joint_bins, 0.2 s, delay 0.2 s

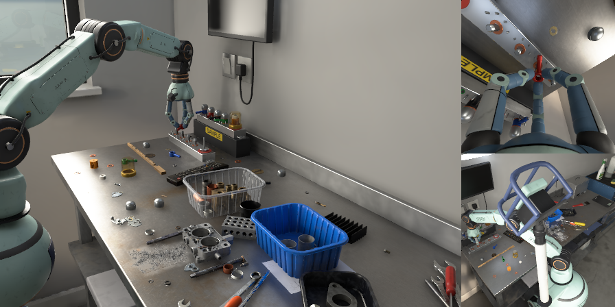R joints -28 45 52 -5 73 -77, 565 302 79, 1 0 -100, -27 96 0, 16, tips 0 -16 146, 14 7 146, -14 8 146. Torso joints 237. Base. Camera -55 -1033 488, 49 80 -34, 85 -52 1

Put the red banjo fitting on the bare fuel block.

128 128 128 128 128 123 1 128 128 128 128 128 128 128 128 128 128 128 128 128
